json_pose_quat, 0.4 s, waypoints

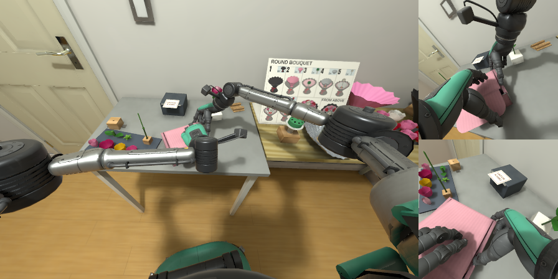R 586 -94 60, -36 34 -87, 90 38 -23, 68, tips 18 -12 123, 15 99 125, 7 43 74, -10 40 66, -21 39 60. L 481 -82 93, 32 -15 -94, -93 -23 -28, 96, tips 15 12 123, 21 -105 124, 4 -107 125, -12 -107 122, -28 -103 103. Base. Camera 146 -19 490, 64 -18 -75, -23 -97 3
{"right": {"position": [0.586, -0.094, 0.060], "rotation": [0.254, -0.555, -0.791, -0.034], "gripper": 0.068, "thumb": [0.018, -0.012, 0.123], "index": [0.015, 0.099, 0.125], "middle": [0.007, 0.043, 0.074], "ring": [-0.010, 0.040, 0.066], "little": [-0.021, 0.039, 0.060]}, "left": {"position": [0.481, -0.082, 0.093], "rotation": [0.042, -0.764, 0.620, -0.174], "gripper": 0.096, "thumb": [0.015, 0.012, 0.123], "index": [0.021, -0.105, 0.124], "middle": [0.004, -0.107, 0.125], "ring": [-0.012, -0.107, 0.122], "little": [-0.028, -0.103, 0.103]}, "base": [0.000, 0.000, 0.000]}

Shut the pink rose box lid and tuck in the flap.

{"right": {"position": [0.584, -0.095, 0.052], "rotation": [0.250, -0.554, -0.793, -0.037], "gripper": 0.053, "thumb": [0.010, -0.004, 0.124], "index": [0.015, 0.087, 0.127], "ring": [-0.010, 0.040, 0.065], "little": [-0.021, 0.039, 0.059]}, "left": {"position": [0.489, -0.080, 0.080], "rotation": [0.064, -0.761, 0.620, -0.181], "index": [0.021, -0.106, 0.124], "middle": [0.004, -0.107, 0.126], "little": [-0.028, -0.104, 0.102]}}
